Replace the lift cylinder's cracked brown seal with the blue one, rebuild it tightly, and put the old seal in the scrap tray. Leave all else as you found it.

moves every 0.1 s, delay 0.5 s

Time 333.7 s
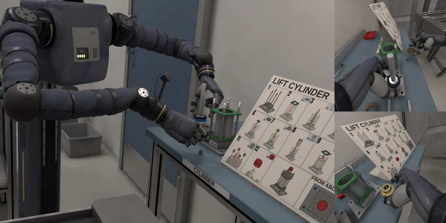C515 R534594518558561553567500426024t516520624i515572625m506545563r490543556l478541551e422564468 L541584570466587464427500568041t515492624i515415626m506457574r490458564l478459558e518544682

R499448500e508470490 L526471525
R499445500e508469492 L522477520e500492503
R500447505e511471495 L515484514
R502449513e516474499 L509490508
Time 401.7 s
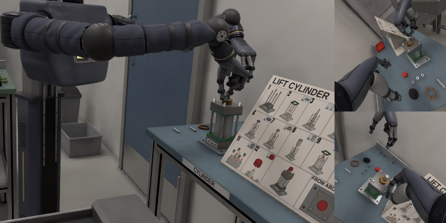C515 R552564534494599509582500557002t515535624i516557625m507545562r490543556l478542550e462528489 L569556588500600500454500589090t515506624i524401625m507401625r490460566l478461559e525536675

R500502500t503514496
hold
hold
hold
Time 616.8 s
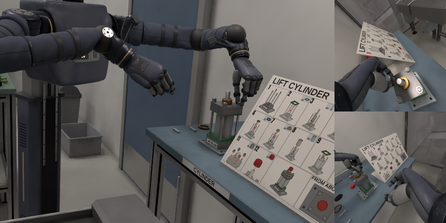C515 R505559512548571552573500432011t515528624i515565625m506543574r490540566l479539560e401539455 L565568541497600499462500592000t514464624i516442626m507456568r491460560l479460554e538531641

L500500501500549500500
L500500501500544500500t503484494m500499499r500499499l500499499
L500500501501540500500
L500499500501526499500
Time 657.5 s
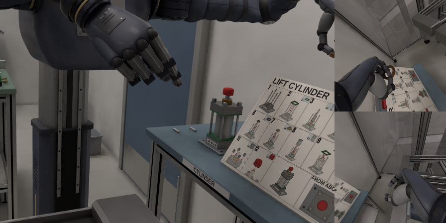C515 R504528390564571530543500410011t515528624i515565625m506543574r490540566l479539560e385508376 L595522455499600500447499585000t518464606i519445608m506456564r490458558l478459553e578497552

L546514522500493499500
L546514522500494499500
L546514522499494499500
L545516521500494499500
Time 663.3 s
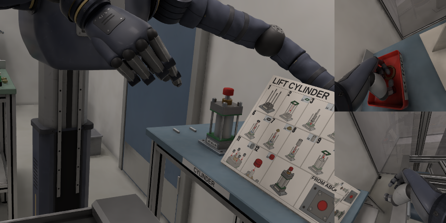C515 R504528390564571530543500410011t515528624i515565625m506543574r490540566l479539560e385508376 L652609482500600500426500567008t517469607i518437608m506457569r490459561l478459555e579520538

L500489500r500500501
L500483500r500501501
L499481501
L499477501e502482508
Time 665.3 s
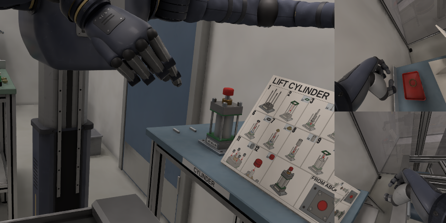C515 R504528390564571530543500410011t515528624i515565625m506543574r490540566l479539560e385508376 L654543483500600500426500567008t517469607i518436608m506457574r490460566l478461560e577499553

hold
hold
hold
hold
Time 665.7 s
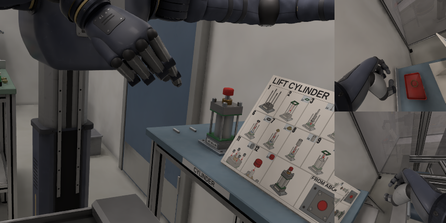C515 R504528390564571530543500410011t515528624i515565625m506543574r490540566l479539560e385508376 L654537483500600500426500567008t517469607i518436608m506457574r490460566l478461560e578499552

hold
L500501501
hold
L500500501
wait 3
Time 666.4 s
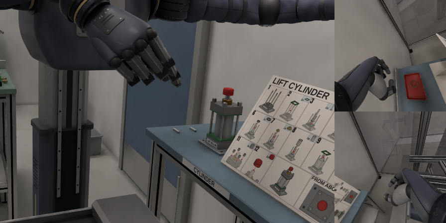C515 R503528390564571530543500410011t515528624i515565625m506543574r490540566l479539560e385508376 L654536483500600500426500567008t517469607i518436608m506457574r490460566l478461560e578499552

hold
hold
hold
hold
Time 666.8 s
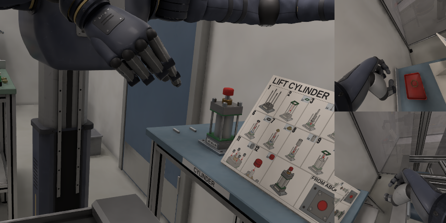C515 R503528390564571530543500410011t515528624i515565625m506543574r490540566l479539560e385508376 L654537483500600500426500567008t517469607i518436608m506457574r490460566l478461560e578499552

hold
hold
hold
hold
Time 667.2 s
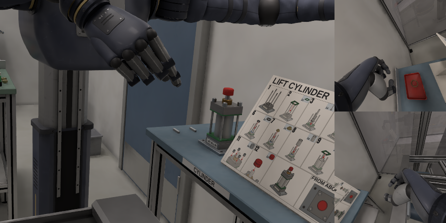C515 R503528390564571530543500410011t515528624i515565625m506543574r490540566l479539560e385508376 L654537483500600500426500567008t517469607i518436608m506457574r490460566l478461560e578499552

done
